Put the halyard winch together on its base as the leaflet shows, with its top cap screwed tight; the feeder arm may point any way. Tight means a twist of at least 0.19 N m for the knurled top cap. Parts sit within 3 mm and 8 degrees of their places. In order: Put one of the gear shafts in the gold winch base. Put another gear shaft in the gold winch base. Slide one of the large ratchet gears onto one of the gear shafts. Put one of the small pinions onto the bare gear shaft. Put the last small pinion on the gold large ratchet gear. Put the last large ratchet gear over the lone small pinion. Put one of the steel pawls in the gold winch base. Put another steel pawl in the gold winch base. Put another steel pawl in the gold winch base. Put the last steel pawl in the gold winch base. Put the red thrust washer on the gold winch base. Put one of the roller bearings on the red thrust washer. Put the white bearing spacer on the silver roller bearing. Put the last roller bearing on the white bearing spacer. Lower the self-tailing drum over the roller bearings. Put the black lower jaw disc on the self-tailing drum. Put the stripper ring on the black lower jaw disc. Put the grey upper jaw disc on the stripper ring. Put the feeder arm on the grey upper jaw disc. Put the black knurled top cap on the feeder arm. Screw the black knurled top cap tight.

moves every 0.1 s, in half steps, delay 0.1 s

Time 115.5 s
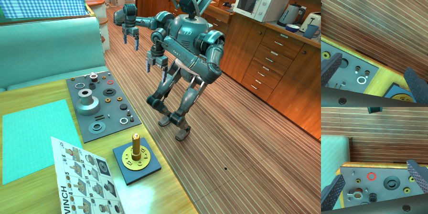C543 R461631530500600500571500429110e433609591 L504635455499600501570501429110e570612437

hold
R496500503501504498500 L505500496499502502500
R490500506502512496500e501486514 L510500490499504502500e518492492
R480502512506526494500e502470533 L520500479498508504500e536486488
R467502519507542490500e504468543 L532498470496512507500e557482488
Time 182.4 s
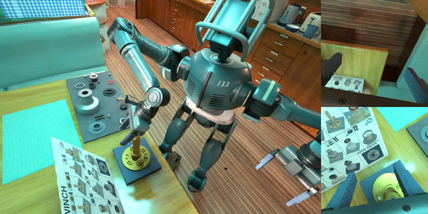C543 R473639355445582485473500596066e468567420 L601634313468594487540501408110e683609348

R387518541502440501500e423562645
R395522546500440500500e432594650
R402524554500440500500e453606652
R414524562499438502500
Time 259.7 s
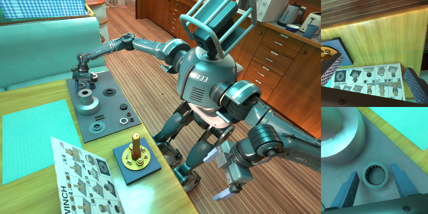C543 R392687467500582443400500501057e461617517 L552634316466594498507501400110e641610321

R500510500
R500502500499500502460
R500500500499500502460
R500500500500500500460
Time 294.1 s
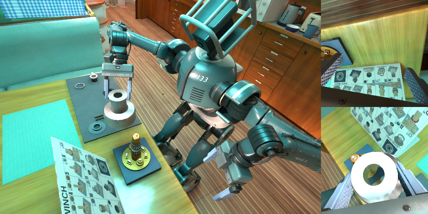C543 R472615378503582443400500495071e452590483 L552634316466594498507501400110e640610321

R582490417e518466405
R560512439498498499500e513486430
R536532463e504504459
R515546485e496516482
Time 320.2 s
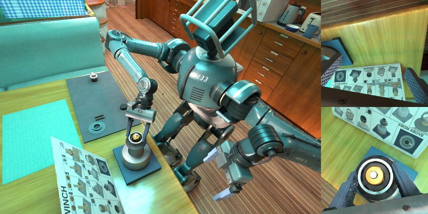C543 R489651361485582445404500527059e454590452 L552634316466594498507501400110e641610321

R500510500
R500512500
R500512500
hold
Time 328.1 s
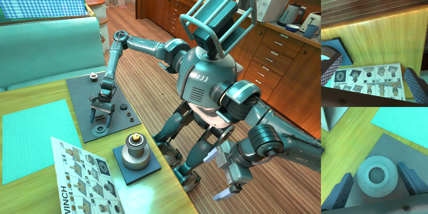C543 R436683401484582445404499527079e453609501 L552634316466594498507501400110e641610321

hold
hold
R503498499
hold
hold
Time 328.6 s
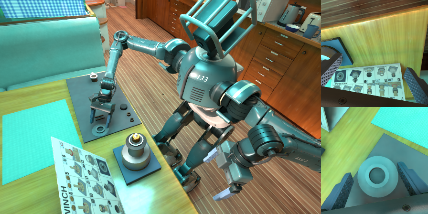C543 R437682401484582445404500527079e453609501 L552634316466594498507501400110e641610321

hold
R498508499500500500481
R498518499
R499528497
R501534498
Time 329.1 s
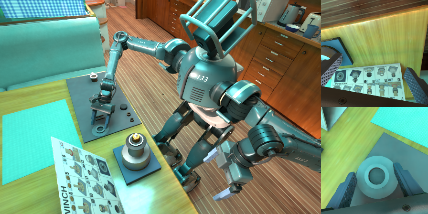C543 R436685401484582445404500527061e453609500 L552634316466594498507501400110e641610321

R498530499
R499522502
hold
R500502500500500500460
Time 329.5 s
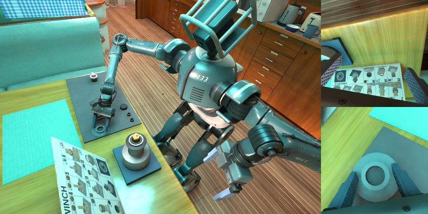C543 R436690401484582445404500527060e452612499 L552634316466594498507501400110e641610321

R500500500500500500460
R500500500500500500460
R500500500500500500490
R500500500500500500490
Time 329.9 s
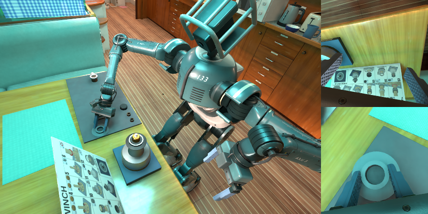C543 R436690401484582445404500527047e452612499 L552634316466594498507501400110e641610321

R500500500500500500490
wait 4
R500482500e499486502
R504458497e503474504
R516426488
R529404477
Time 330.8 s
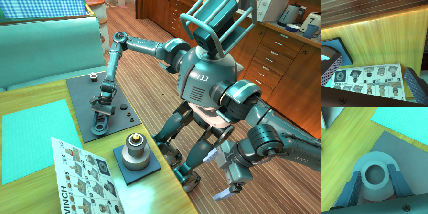C543 R437684401484582445404500527047e452610499 L552634316466594498507501400110e641609321

R547392464
R563394452e496450466
R573402442
R580410437
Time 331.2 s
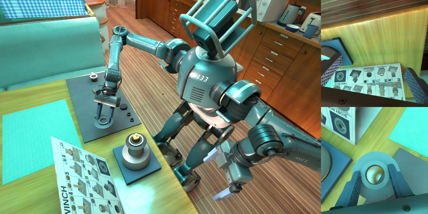C543 R448662392484582445404499527047e452601497 L552634316466594498507501400110e641610321

R586418433
R590426431e501444419
R594434428e509442409
R595442426e516448399
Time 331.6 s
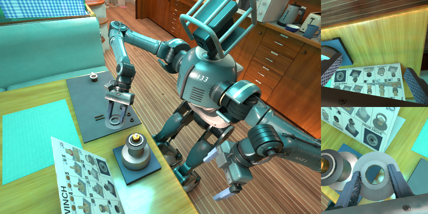C543 R467644378484582445404499527047e451590481 L552634316466594498507501400110e641610321

R595460426e522458396
R587478431498500499500e528470403
R562502454
R531520476
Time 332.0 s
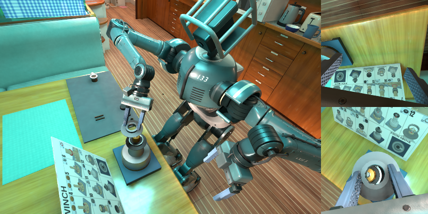C543 R486637363484582445404499527047e456580459 L552634316466594498507501400110e641610321

R512518491
R504508497
hold
hold
hold
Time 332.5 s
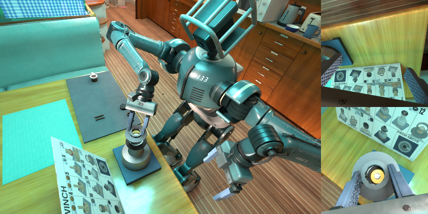C543 R489640361484582445404500527047e457581454 L552634316466594498507501400110e640610321

hold
R497500501
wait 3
R500502500
R500506500
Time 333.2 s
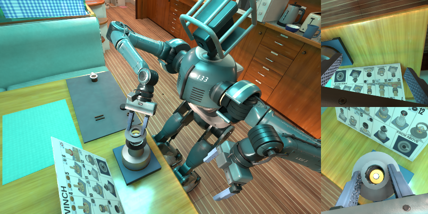C543 R488640361484582445404500527047e457581454 L552634316466594498507501400110e641610321

R501510503
R501512503
R499510502
R500510500
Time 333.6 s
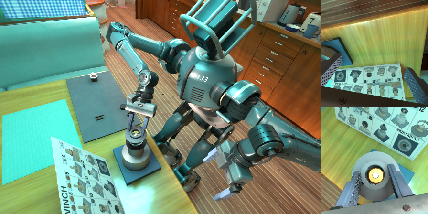C543 R488642361484582445404500527047e457582454 L552634316466594498507501400110e641610321

R500512500
R502512501
R500510500
R500510500
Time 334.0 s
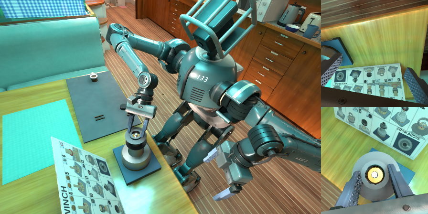C543 R488645362484582445404500527047e456583453 L552634316466594498507501400110e641610321

R500512500
R500512500
R500512500
R500512500
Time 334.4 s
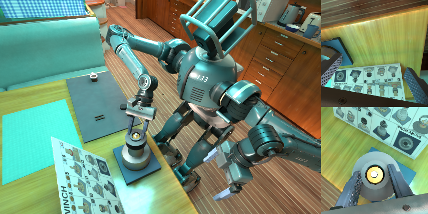C543 R489647361484582445404500527047e456584453 L552634316466594498507501400110e641610321

R500512500
R500510500
R500510500
R499510502
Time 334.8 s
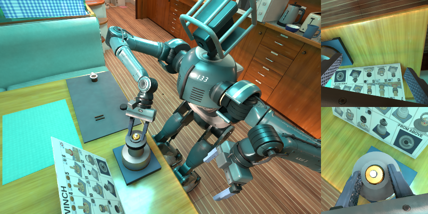C543 R489650361484582445404500527047e456586452 L552634316466594498507501400110e641610321

R499508502
hold
hold
R500504500500500500514
R501500503
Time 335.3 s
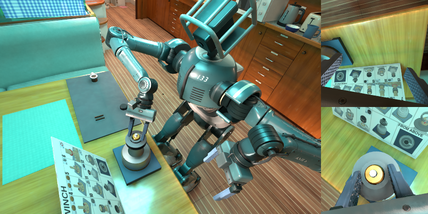C543 R489650361484582444404500527047e456586452 L552634316466594498507501400110e641610321

R503488511e502484508
R504472518
R499470531500504500500
R487478545500510500522
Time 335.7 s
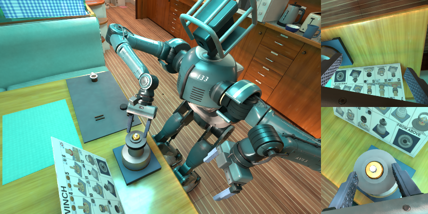C543 R489647364484582444404500527061e456584454 L552634316466594498507501400110e641609321

R464490567500520500500
R439504587501530498500e488500585
R421514596501536498500e490508597
R409518596500540500500e493518601
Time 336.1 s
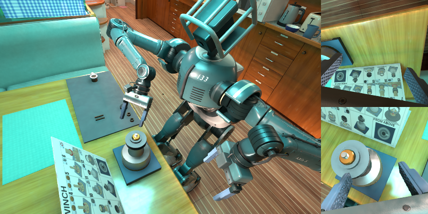C543 R479645380475582448410500544083e454582468 L552634316466594498507501400110e641610321

R403520595502540501500e497526601
R400520591502538501500e505530596
R398522590500540500500e511534593
R400522591500540500500e517532589
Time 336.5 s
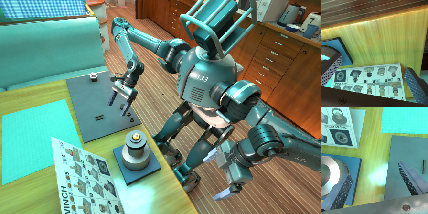C543 R458650400461582458426500568083e453588490 L552634316466594498507501400110e641610321

R403522595502540501500e521532582
R404522596502540501500e525532580
R412524603500540500500
R418522608500540500500
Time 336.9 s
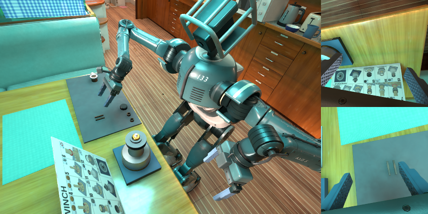C543 R437654421450582471450500587083e458595509 L552634316466594498507501400110e641610321

R429524614502540501500
R438524619502542501500
R446526623500542500500
R452524626500540500500
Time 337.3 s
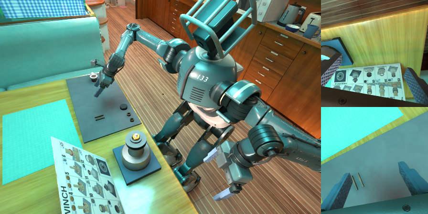C543 R422659446444582488478500598083e467604524 L552634316466594498507501400110e641610321

R460524628500540500500
R464526629500540500500
R466526629502538501500
R468526630502538501500e550528529
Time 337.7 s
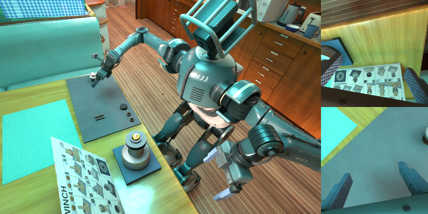C543 R414665474443582504508500600083e479612536 L552634316466594498507501400110e641610321

R465526627500540500500e539528521
R461528622500540500500e526520514
R456530615500536500500
R456528601500534500500
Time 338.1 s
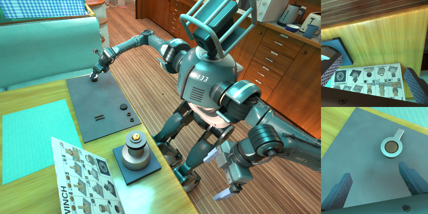C543 R405671501446582521536500593083e488618542 L552634316466594498507501400110e641610321

R465522572502526501500
R477518542502516501500
R488510518
hold
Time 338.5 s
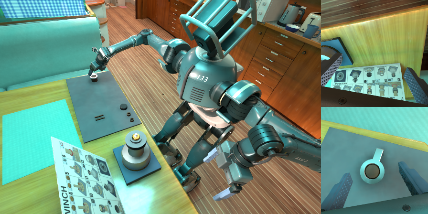C543 R399676515451582530551500586083e487617541 L552634316466594498507501400110e641610321

hold
hold
hold
R498506499500496500482
R495512497500492500500
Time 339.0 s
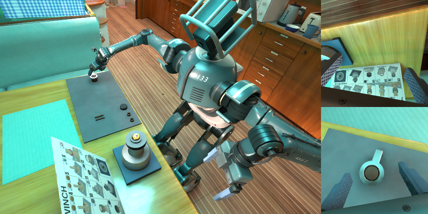C543 R398676515450582529551500586083e486616541 L552634316466594498507501400110e641610321

R489518496500486500500
R485522494500482500500
R489526496500486500500
R493526496500490500500
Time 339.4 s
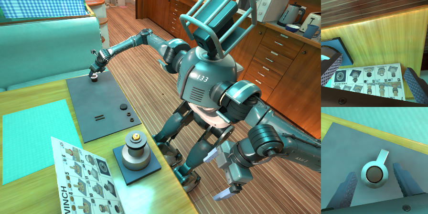C543 R396680514448582524542500591065e486616541 L552634316466594498507501400110e641610321

R496524498
R498520499
R500510500
R500502500500500500460
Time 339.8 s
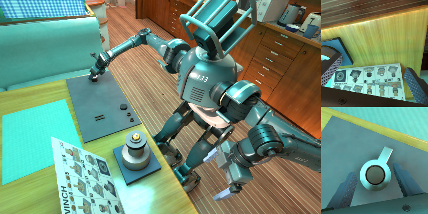C543 R395685514447582522539500592065e484615540 L552634316466594498507501400110e641610321

R500500500500500500460
R500500500500500500460
R500500500500500500460
R500500500500500500490
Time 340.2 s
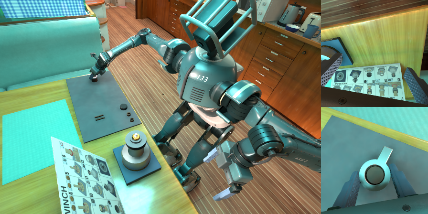C543 R395685514447582522539500592051e484615540 L552634316466594498507501400110e641610321

R500500500500500500490
R500500500500500500490
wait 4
R500484500
R500466500
R500452500
R503448495
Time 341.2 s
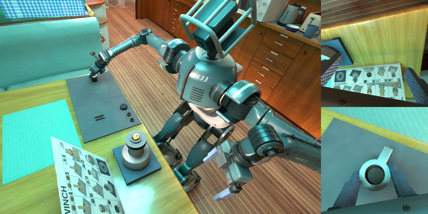C543 R395682514447582522539500592051e485616541 L552634316466594498507501400110e641610321

R512454477500498500500
R525462454500494500500
R536466422500490500500
R544466394500488500500
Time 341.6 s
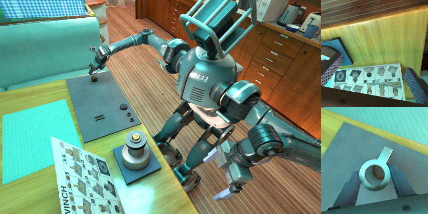C543 R398672509447582521537500593051e487616542 L552634316466594498507501400110e641610321

R544464378500488500500
R539466373500488500500
R536468371500486500500
R534470371500486500500
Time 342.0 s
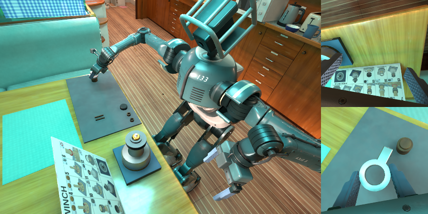C543 R407664484445582516528500596051e480613537 L552634316466594498507501400110e640610321

R533470372500486500500
R533470372500486500500e433458422
R538470372500486500500e436456413
R544468374500486500500
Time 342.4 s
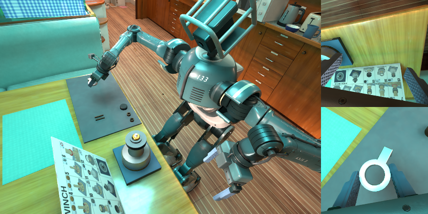C543 R415658456443582511518500598051e466605523 L552634316466594498507500400110e640610321

R553470378498486499500
R560470382498486499500
R568470387500486500500e469460394
R575470391500486500500
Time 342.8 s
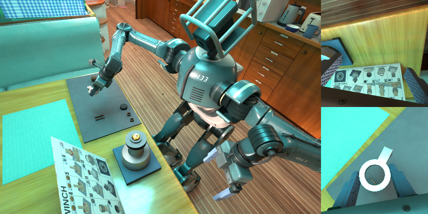C543 R426652430443582504508500600051e455598503 L552634316466594498507501400110e641610321

R583470397500486500500
R589474403500486500500
R592474407500486500500e503470390
R595474408498486499500e515468390
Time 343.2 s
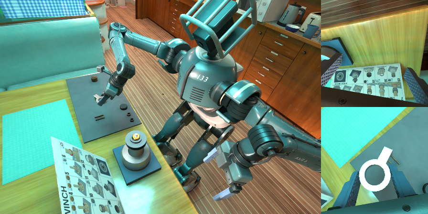C543 R444645408442582499498500600051e451591479 L552634316466594498507500400110e641610321

R599474410498486499500
R599474410500486500500
R596476407500486500500
R593478405500486500500
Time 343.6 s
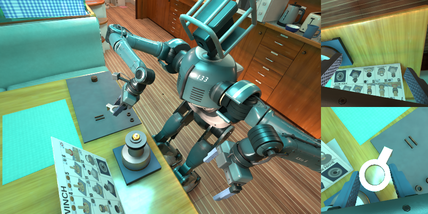C543 R465640388443582493488500599051e455585454 L552634316466594498507501400110e640610321

R586480405500486500500
R574484410500488500500
R552498430498490499500
R528512456
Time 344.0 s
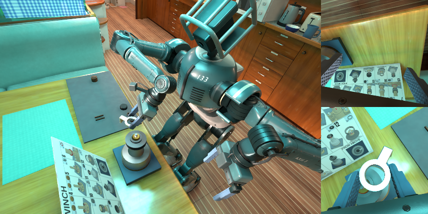C543 R484636368444582488478499598051e467583432 L552634316466594498507501400110e640610321

R509526480
R501532494e502508492
R498522499
R499506502
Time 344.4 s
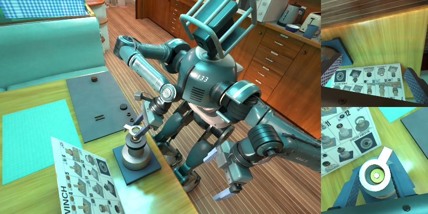C543 R488641362445582486476500597051e470585427 L552634316466594498507501400110e641610321

hold
hold
R500500500
R500504500
R498508499
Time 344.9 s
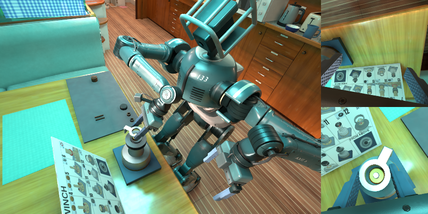C543 R488642362445582486476500597051e470585427 L552634316466594498507501400110e641610321

R500510500
R500510500
R502510501
R500510500
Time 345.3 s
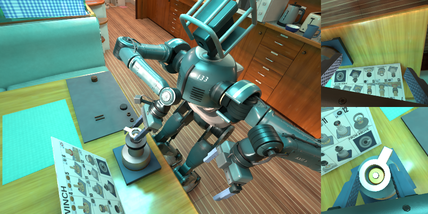C543 R488644362445582486476500597051e470586426 L552634316466594498507501400110e641610321

R500510500
R500510500
R500510500
R500510500
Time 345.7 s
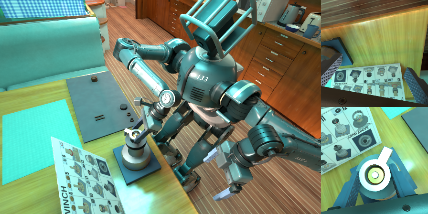C543 R488646362445582486476500597051e470587426 L552634316466594498507501400110e641610321

R500510500
R500510500
R500510500
R500510500
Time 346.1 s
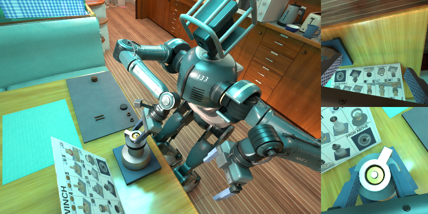C543 R488648362445582486476500597051e470588425 L552634316466594498507501400110e641610321

hold
hold
R500502500500500500514
R500498500
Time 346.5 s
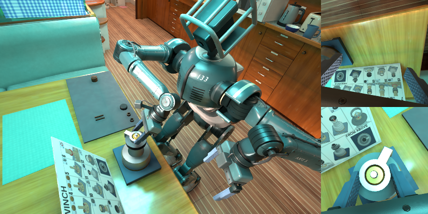C543 R488649362444582486476500597051e470589425 L552634316466594498507501400110e641610321

R508484502
R517472507
R518466521502498496500
R508466539502496492511
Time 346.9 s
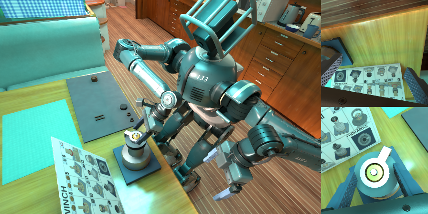C543 R489646363444582486476500597065e470587425 L552634316466594498507501400110e641610321

R489472571503494486500
R471482600506492481500
R459492617508490477500
R456496622509490475500
